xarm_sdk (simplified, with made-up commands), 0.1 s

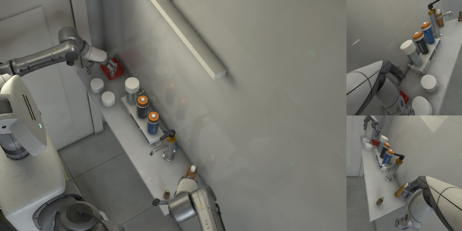R 463 -208 183, 0 0 -100, 76 65 0, 60, tips 12 13 134, 26 88 135, 7 89 135, -11 43 71. L 475 455 125, 1 0 -100, -88 48 -1, 81, tips 11 -2 134, 26 -100 136, 7 -100 136, -11 -44 71. Base. Camera 81 -546 1600, 33 39 -86, 85 -53 8
right.set_servo_cartesian([463.2, -207.7, 182.8, -180.0, -0.3, 130.4])
right.set_gripper_position(488)
right.move_thumb(12.3, 12.7, 134.3)
right.move_index(25.8, 88.2, 135.4)
right.move_middle(6.8, 88.6, 135.2)
right.move_ring(-11.0, 43.3, 71.3)
left.set_servo_cartesian([475.0, 454.8, 125.1, -179.5, 0.0, -118.9])
left.set_gripper_position(667)
left.move_thumb(10.6, -2.0, 133.9)
left.move_index(25.7, -99.6, 135.7)
left.move_middle(6.6, -99.6, 135.5)
left.move_ring(-10.6, -43.8, 71.0)
base.move(0.0, 0.0, 0.0)

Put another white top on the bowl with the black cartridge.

right.set_servo_cartesian([463.7, -207.8, 182.6, -180.0, -0.3, 130.4])
right.set_gripper_position(491)
right.move_thumb(12.2, 12.3, 133.9)
right.move_index(25.8, 88.3, 135.4)
right.move_middle(6.8, 89.0, 135.1)
right.move_ring(-11.0, 43.2, 71.4)
left.set_servo_cartesian([460.5, 468.4, 86.0, -180.0, -0.1, -119.4])
left.set_gripper_position(670)
left.move_thumb(10.5, -2.7, 133.9)
left.move_index(25.9, -99.6, 135.6)
left.move_middle(6.7, -99.6, 135.5)
left.move_ring(-10.6, -43.4, 70.5)
base.move(0.0, -0.2, 0.0)
